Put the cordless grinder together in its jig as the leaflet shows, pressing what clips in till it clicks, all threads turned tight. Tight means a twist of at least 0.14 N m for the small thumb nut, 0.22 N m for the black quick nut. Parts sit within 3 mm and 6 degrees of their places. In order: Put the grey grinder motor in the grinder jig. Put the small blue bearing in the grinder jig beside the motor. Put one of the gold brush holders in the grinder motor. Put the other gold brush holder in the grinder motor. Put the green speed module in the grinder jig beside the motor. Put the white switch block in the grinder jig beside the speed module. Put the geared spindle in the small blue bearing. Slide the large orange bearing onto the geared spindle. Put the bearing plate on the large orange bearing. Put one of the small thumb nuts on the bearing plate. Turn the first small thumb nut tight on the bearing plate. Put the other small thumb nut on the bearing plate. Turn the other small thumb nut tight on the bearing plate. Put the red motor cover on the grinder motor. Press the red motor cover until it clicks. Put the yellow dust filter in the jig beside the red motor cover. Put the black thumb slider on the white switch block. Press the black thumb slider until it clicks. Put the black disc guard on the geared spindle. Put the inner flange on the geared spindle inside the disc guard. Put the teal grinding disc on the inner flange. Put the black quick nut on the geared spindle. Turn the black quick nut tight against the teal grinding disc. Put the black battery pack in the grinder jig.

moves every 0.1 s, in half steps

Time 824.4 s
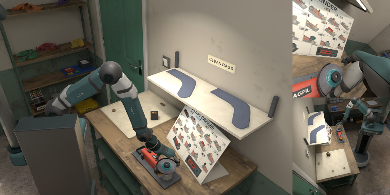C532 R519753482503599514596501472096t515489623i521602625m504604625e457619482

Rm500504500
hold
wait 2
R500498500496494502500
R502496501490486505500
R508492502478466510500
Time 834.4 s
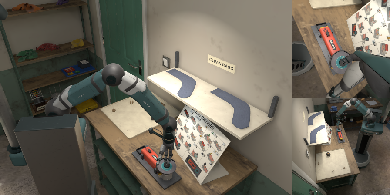C532 R513745474473580446536560571096t515487623i521604625m504607625e459622483

R531500491500380500500
R533500496500380500500
R533500504500380500500
R530500511500380500500
R528500519500380500500
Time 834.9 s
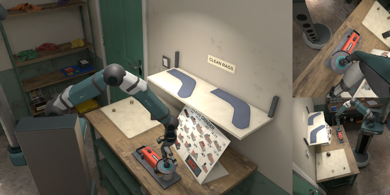C532 R523745473528580447463560571096t515487623i521604625m504607625e460623485

R523500523500380500500
R517502522500394500500
R510508515500436500500
R503514507
R502514501
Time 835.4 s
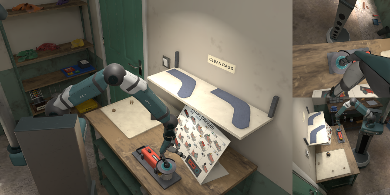C532 R529747479558580483423560522096t515487623i521604625m504605625e460624486

R498512496500514500500
R494510487500556500500
R488510477498598499500m500504501
R481508474499618497500i500504499
R474508477499622497500m501505501
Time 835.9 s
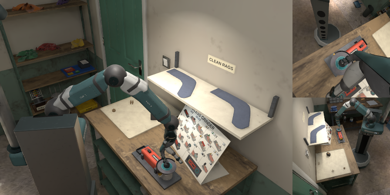C532 R525747475540580456445560559096t515487623i521604625m504603625e461625486

R470510484499624497500i500504498m501506500
R468510490498624499500m501506500
R467510496500624500500i500504499m501507500
R466512503500622500500
R468512511500620500500m501507500
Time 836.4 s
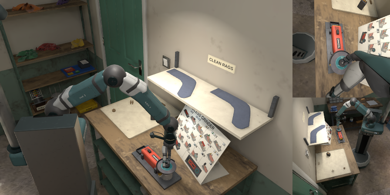C532 R516747473487580441517560578096t515487623i521606624m504604625e460624484

R471512517499620502500m501508500
R475512522501620503500
R479512527501620503500
R484512530500620504500m501509499
R490512532501618505500m501510499
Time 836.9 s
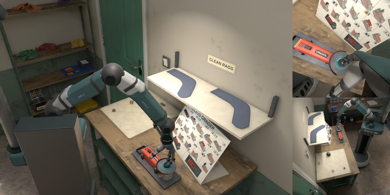C532 R509747481443581487579559517096t515487623i521607624m504604626e459622483

R497512531501618505500m502510499
R504512533501616505500i500501499
R509512531501616505500m502511498
R516512528501616505500i500499500
R520512524501616505500i500499501m503511498
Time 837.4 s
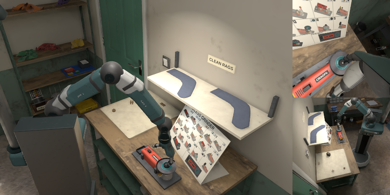C532 R512747490459581543557559443096t515487623i521608623m503605625e458620484

R525512517501616505500m503511499
R528514512500614504500m503511499
R531514507501614503500
R531514500501616503500i500499500
R529514494499616502500
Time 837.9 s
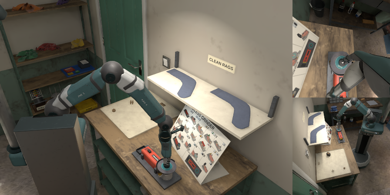C532 R521747492513580559483560422096t515487623i521606624m505606625e458621486

R529514487500618500500
R525514482498618499500m501511499
R522514476498618499500
R516514474499606497500
R510514483499566497500m500512498
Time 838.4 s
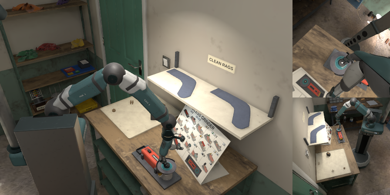C532 R528747486553581526427559466096t515487623i521606624m506606626e460623487

R506514494m499511498
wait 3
R503514502
hold
Rm499510498
R503506502
R502498501m498510499
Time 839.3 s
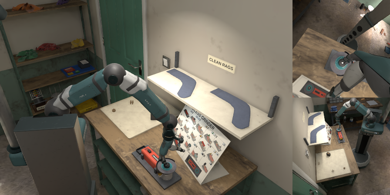C532 R529747484556581515421558480096t515487623i521606624m505607625e460624487

R498494511500470496500m498509499
R489496522500424496500m498507499
R483498527502394497500m499504499
R480500525501384498500m500501499
R477502519501384498500m500499500
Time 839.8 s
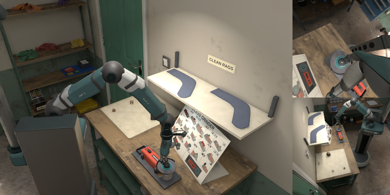C532 R526746490537580547450560438096t515487623i521606624m503614625e458621487

R473500514501384498500m501498500
R469500509500386500500m501497500
R469500505500386500500m501496500
R470500496500386500500m501495500
R470500489500386500500
